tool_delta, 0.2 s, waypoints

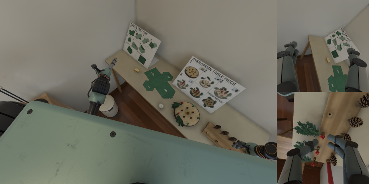R 635 766 -32, 1 100 0, 45 0 89, 23, tips 0 -20 145, 12 20 147, -12 20 147. L -212 523 465, -12 38 92, 83 -47 30, 126, tips 0 75 145, 12 -74 147, -12 -74 147. Base. Camera 873, 0 89 46, 100 0 0

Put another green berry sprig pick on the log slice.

R492498518500500500499t500500500i500500500m500500499 L500500500 B500500500
